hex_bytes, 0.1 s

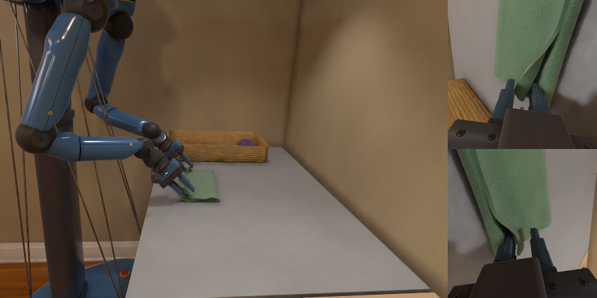R -101 470 1025, 70 71 6, 70 -71 6, 26. L -129 470 1278, 71 70 7, -70 71 -7, 26. Base. Camera 1306, 2 28 96, 100 -6 0

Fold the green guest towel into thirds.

7FB7FA7F1800800800B7D8028047EE7F47FC805B39800800800
